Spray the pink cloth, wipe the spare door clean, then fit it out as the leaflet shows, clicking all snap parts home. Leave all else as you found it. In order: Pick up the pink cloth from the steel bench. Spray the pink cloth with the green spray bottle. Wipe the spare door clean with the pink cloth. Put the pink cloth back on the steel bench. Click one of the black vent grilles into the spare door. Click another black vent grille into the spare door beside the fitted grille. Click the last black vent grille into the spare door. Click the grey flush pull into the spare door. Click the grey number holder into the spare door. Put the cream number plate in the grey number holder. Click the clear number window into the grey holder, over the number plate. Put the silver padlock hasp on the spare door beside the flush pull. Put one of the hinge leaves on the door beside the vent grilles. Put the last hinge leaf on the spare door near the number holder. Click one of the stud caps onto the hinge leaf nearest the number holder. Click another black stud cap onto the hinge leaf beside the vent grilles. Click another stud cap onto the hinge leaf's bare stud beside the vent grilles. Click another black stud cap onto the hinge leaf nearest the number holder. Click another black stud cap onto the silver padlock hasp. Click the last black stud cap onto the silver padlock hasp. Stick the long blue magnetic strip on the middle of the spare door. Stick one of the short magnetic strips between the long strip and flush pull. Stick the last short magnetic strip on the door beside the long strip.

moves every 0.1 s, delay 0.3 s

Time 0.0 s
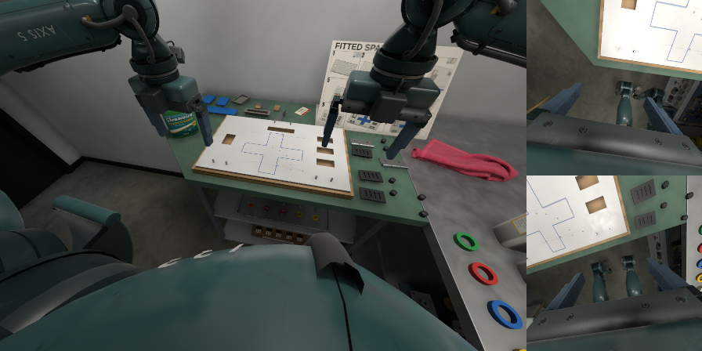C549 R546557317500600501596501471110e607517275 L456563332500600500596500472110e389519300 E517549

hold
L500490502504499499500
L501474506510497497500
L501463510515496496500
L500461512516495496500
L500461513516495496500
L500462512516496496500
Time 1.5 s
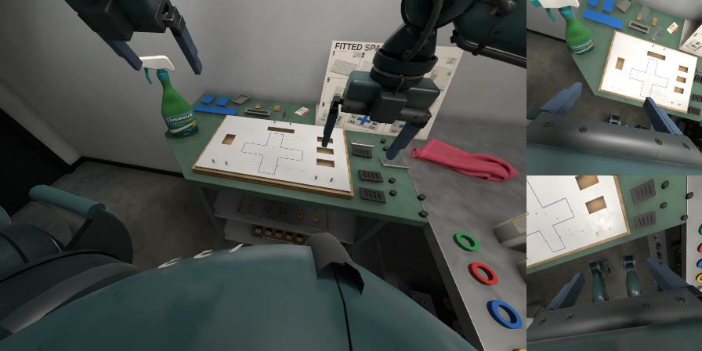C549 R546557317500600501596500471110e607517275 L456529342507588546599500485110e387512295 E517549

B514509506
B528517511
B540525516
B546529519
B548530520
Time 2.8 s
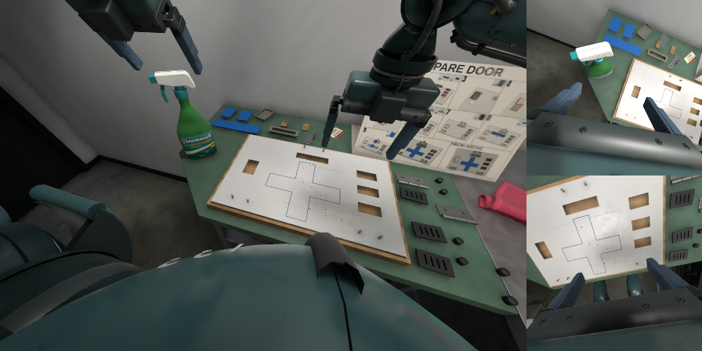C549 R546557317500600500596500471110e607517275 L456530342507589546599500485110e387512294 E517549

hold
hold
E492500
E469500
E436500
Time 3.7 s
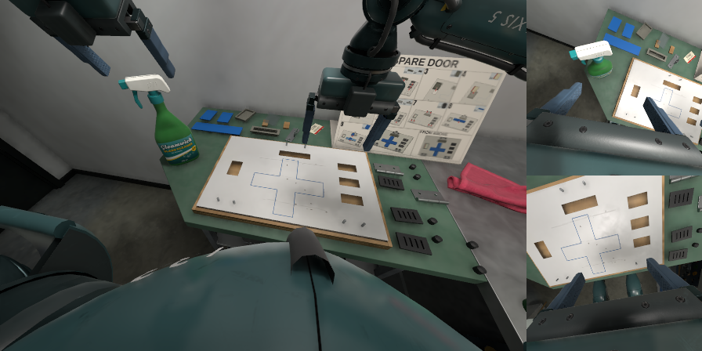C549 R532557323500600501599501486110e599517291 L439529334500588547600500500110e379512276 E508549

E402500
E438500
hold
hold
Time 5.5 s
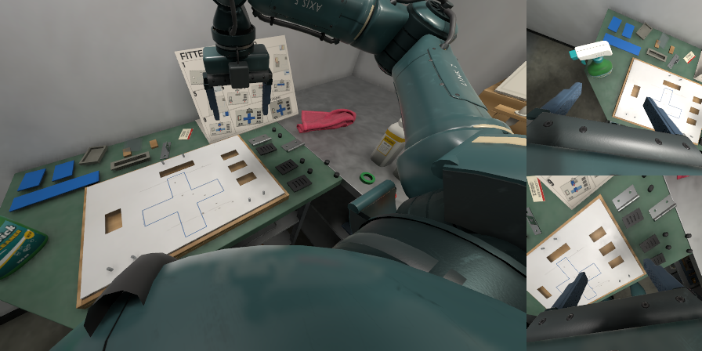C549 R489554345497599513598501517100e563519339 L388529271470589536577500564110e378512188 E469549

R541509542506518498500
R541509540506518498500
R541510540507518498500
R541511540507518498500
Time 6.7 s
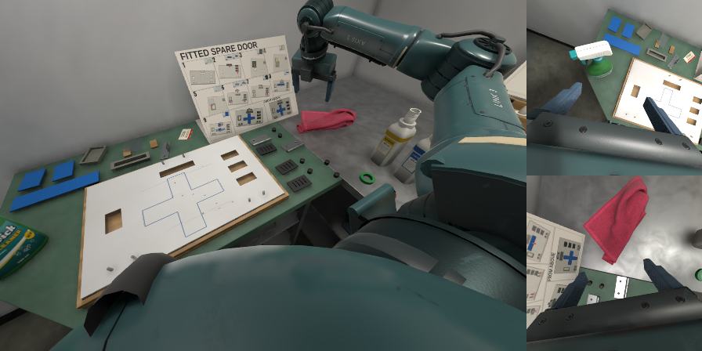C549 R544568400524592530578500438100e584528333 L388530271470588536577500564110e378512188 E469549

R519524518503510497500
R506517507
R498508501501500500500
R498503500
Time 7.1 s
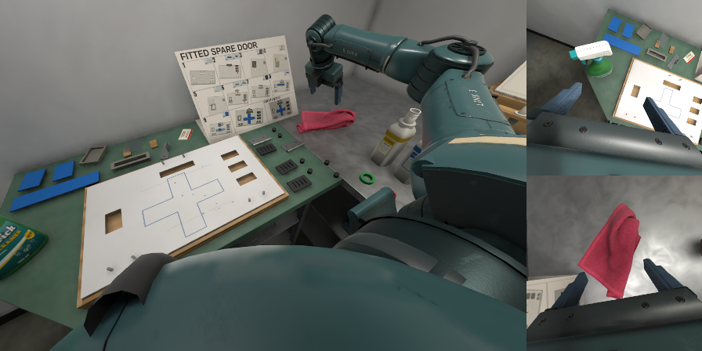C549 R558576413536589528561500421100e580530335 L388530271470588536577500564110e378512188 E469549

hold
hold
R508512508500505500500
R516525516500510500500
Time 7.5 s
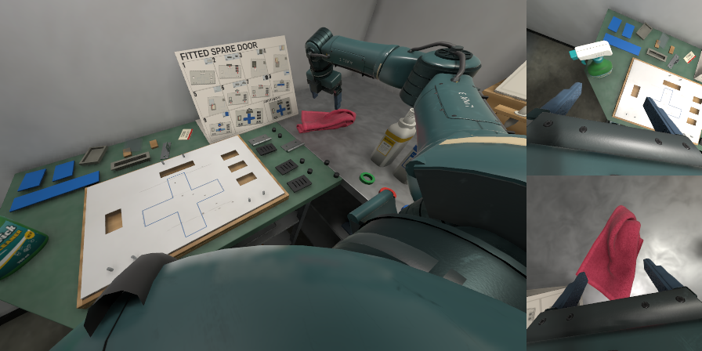C549 R559581414538588528559500419100e579532336 L388530271470588536577500564110e378512188 E469549

R516535515500512500500
R511537509500512500500
R505529504
R501520501501503500500
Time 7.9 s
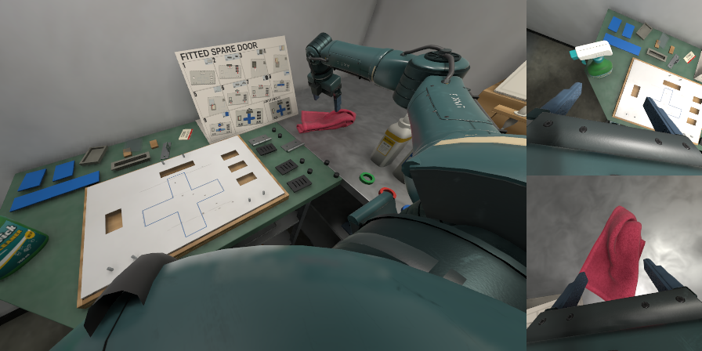C549 R563586418540588525553500415100e575534337 L388530271470588536577500564110e378512188 E469549

R500515500
R500514500500500500500
R500509500
hold
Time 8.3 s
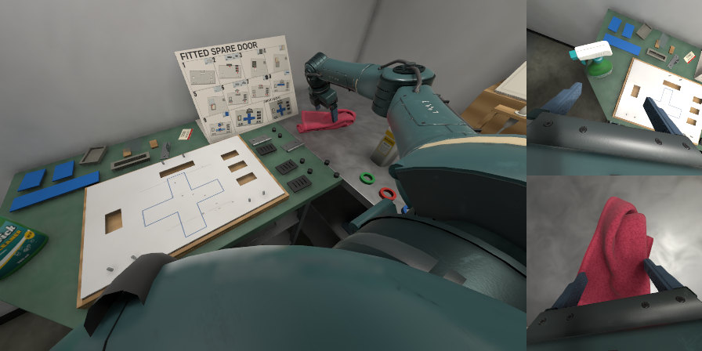C549 R565599420542588520543500410100e569540339 L388530271470588536577500564110e378512188 E469549

hold
R500500500500500500460
R500500500500500500460
R500500500500500500460
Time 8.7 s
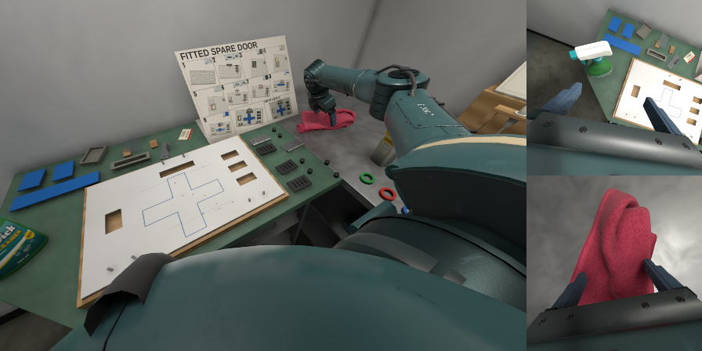C549 R565602420542588520543500410100e568541340 L388530271470588536577500564110e378512188 E469549

R500500500500500500460
R500500500500500500460
R499500500500500500460
R500500500500500500460
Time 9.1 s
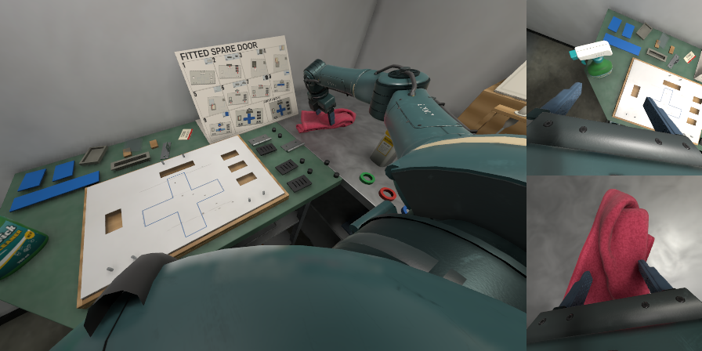C549 R566602420542588520543500410077e568541340 L388530271470588536577500564110e378512188 E469549

R500500500500500500460
R500501500500500500490
R500501501500500500490
R500500501500500500490
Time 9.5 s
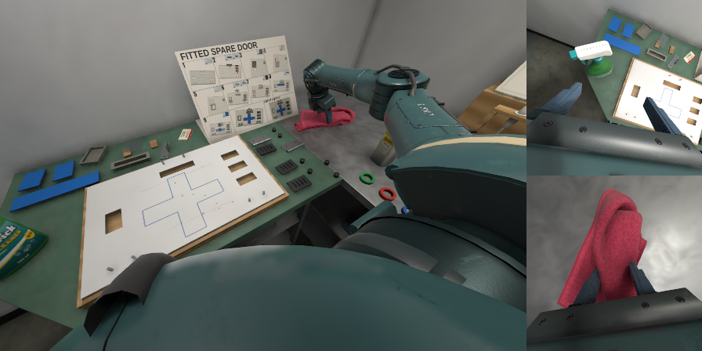C549 R565602420542588520543500410046e568541340 L388530271470588536577500564110e378512188 E469549

R500500500500500500490
R500500500500500500490
R500500500500500500490
R500501500500500500490
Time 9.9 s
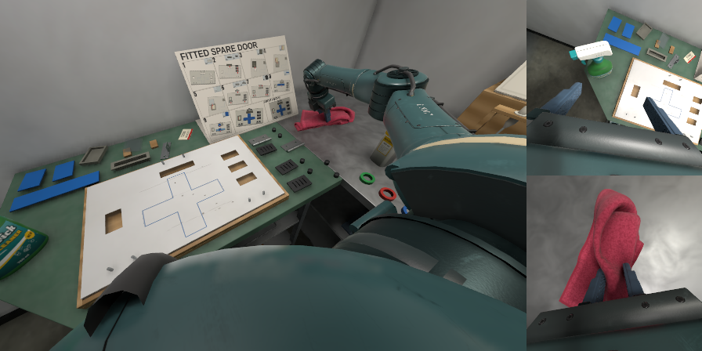C549 R565602420542588520543500410028e568541340 L388530271470588536577500564110e378512188 E469549

R500501500500500500491
R500500500500500500493
R500500500500500500494
R500500500501500500495
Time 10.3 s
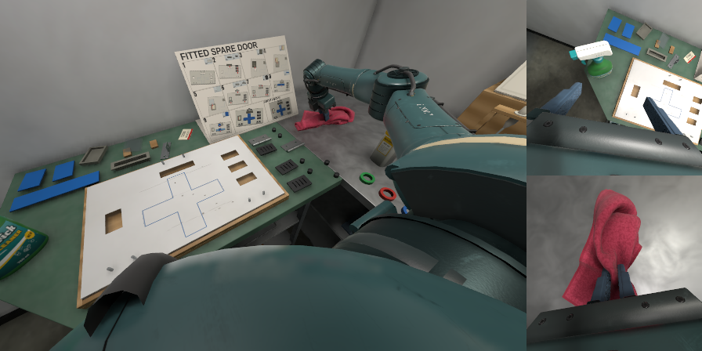C549 R565602420543588520543500410013e568541340 L388530271470588536577500564110e378512188 E469549

R500501500501500500495
R500500500500500500495
hold
hold
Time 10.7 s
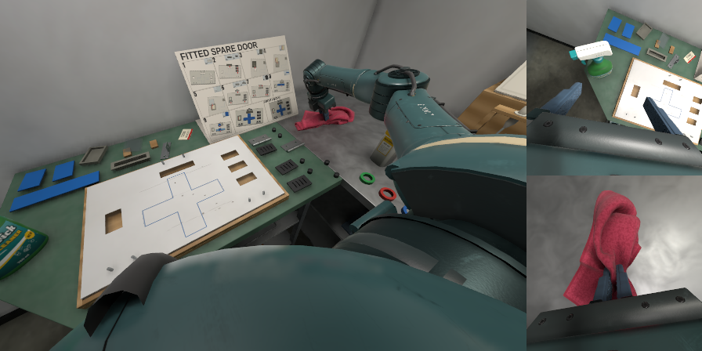C549 R565602420543588521543500410009e568541340 L388530271470588536577500564110e378512188 E469549

R500483500
R500466500
R500457500
R500458501
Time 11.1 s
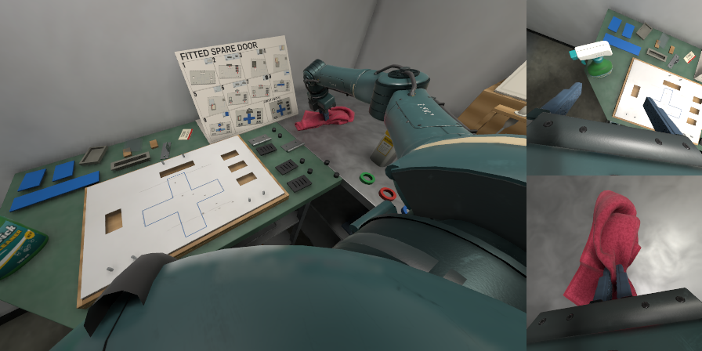C549 R565600420543588520543500410009e569540339 L388530271470589536577500564110e378512188 E469549

R500458501
R499458499500499500500
R495460495500492500500
R491463489500486500500
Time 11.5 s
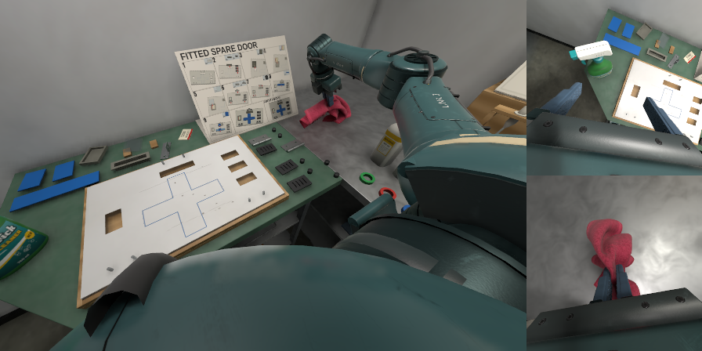C549 R566582420542588520543500410009e570533339 L388530271470589536577500564110e378512188 E469549

R487468482500482500500
R483472477500481500500
R480476473499481500500
R478479472499481501500
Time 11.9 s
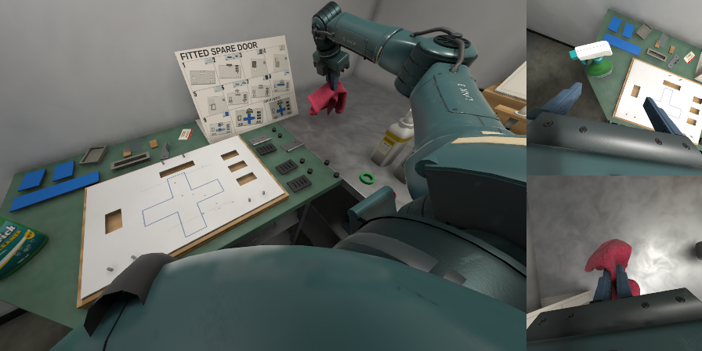C549 R563567417539588526556500417009e575528337 L388530271470589536577500564110e378512188 E469549

R478481471499481501500
R478482469499481500500
R477483469499481500500
R476484469499480500500e513497490
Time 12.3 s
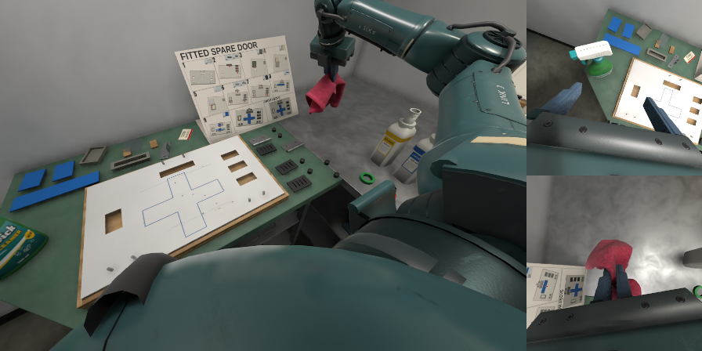C549 R555557405530588536576500435009e586526331 L388530271470589536577500564110e378512188 E469549

R476485469499480501500e511496491
R476485468499481501500
R476486467499481500500
R475486467499480500500
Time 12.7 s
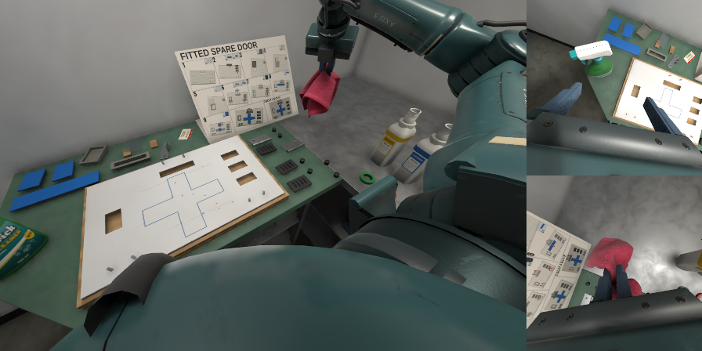C549 R545549392520588543591500459009e592525327 L388530271470589536577500564110e378512188 E469549

R476486467499480500500
R476486467499481500500
R475485467500481500500
R475485467500480501500
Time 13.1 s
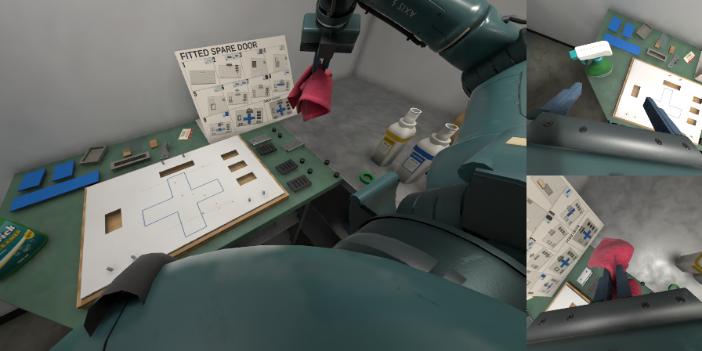C549 R535543378507588547599500486008e595524325 L388529271470589536577500564110e378512188 E469549

R476485467499480501500
R476485467499481500500e497489500
R477483468499481500500
R479481470499482500500
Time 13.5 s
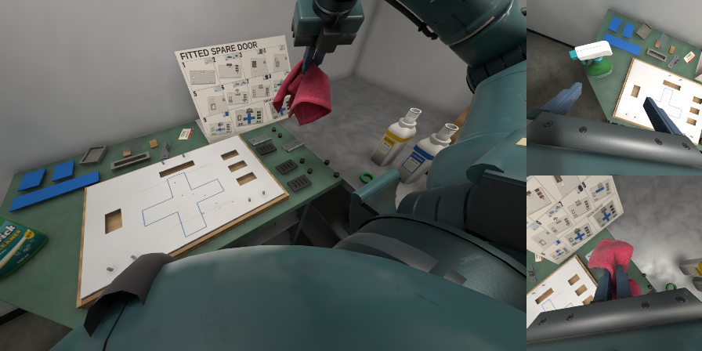C549 R525537364494588547599500514008e595522324 L388529271470589536577500564110e378512188 E469549

R487488482499488500500
R495496494
hold
R500500500
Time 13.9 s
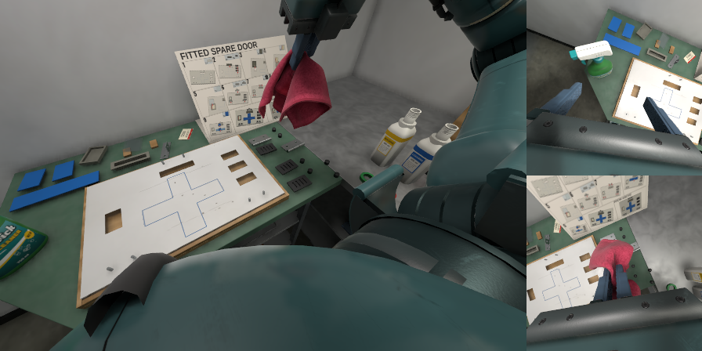C549 R516530350482588544592499538008e593517325 L388529271470589536577500564110e378512188 E469549

hold
R500500500
hold
R500500500500499500500 B499501500
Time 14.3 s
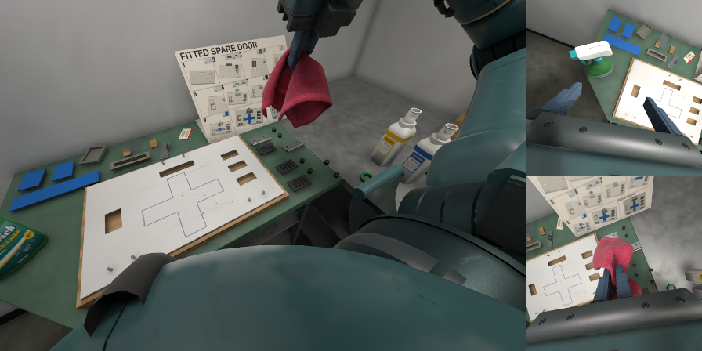C549 R516529350482588543592500540008e592517325 L388529271470588536577500564110e378512188 E469549

B499504499
B500508498
B501511498
B501514497
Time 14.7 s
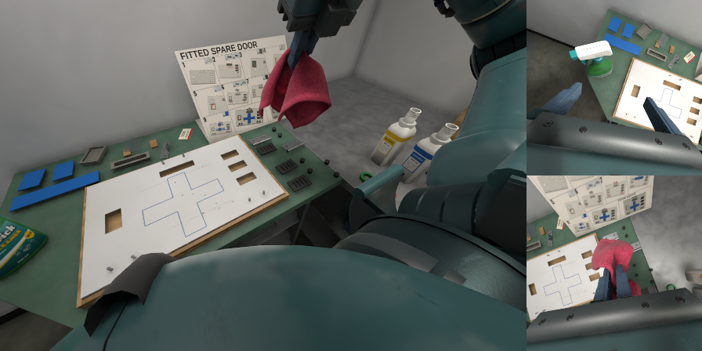C549 R516529350482589543592500540008e592517325 L388529271470589536577500564110e378512188 E469549

B500516497
B500518496
B500521496
B500524495
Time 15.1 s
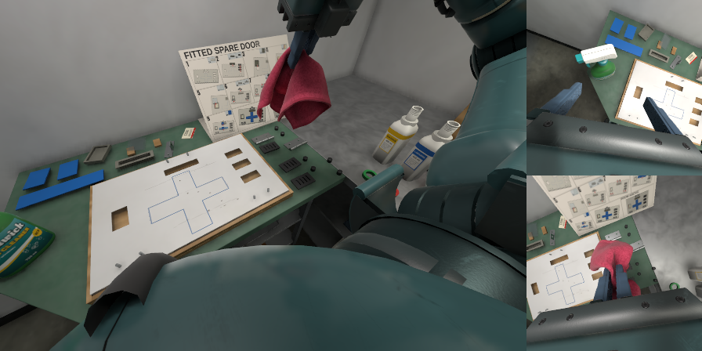C549 R516529350482588543592500540008e592517325 L388529271470589536577500564110e378512188 E469549

B500526495
B500528494
B501530494
B501532494
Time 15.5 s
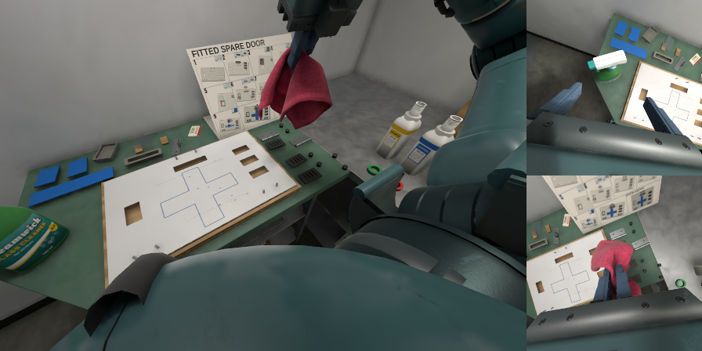C549 R516529350482588543592500540008e593517326 L388529271470589536577500564110e379512188 E469549

B501533493
B500535493
B500537493
B500538492
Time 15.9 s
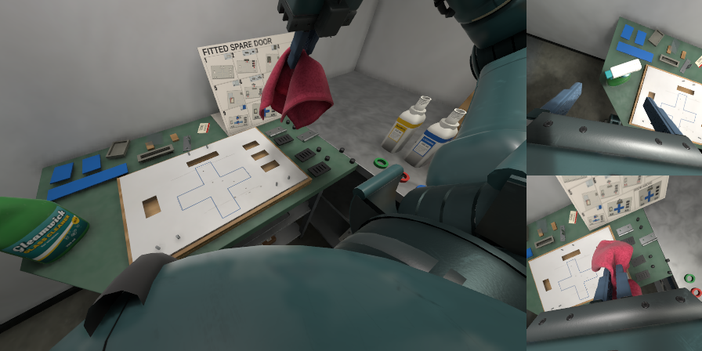C549 R516529350482588543592500540008e593517326 L388529271470589536577500564110e379512189 E469549

B501539492
B501539492
B501540492
B501540492
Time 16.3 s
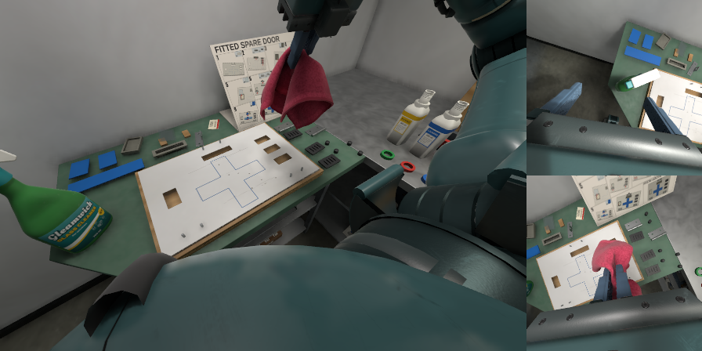C549 R516529350482588543592500540008e593517327 L388529271470589536577500564110e380512189 E469549

B501541492
B500541492
B500541491
B501539492
